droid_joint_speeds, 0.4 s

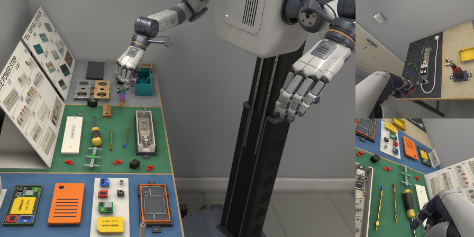R joints -43 43 15 134 44 -49 -9, 321 -309 158, 7 -3 -100, 89 45 5, 11, tips 15 28 125, 15 65 126, 6 44 75, -10 40 66, -22 40 59. L joints -9 75 41 119 78 -89 19, 428 455 466, 0 0 -100, -100 0 0, 96, tips 15 12 123, 21 -106 124, 4 -106 125, -13 -107 122, -28 -104 102. Torso joints 878. Base. Camera 1131 881 846, -58 -65 -49, -78 62 10

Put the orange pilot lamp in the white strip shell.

[-0.07, 0.01, 0.05, 0.02, 0.07, -0.07, 0.05, 0.88, 0.000, 0.000, 0.000, 0.000, 0.000, 0.000, 0.000, 0.000, 0.000, 0.000, 0.000, 0.000, 0.000, 0.000, 0.000, 0.00, 0.00, 0.00, 0.00, 0.00, 0.00, 0.00, 0.00, 0.000, 0.000, 0.000, 0.000, 0.000, 0.000, 0.000, 0.000, 0.000, 0.000, 0.000, 0.000, 0.000, 0.000, 0.000, 0.000, 0.000, 0.000, 0.000]
